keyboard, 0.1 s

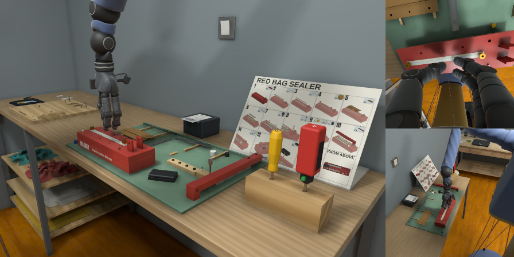R -288 279 942, -4 100 4, 55 6 -83, 14, tips 0 -19 177, 15 18 179, -15 17 178. Camera 406, 0 30 95, 100 0 0

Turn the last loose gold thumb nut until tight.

> d8 r1 s9 q10 l1
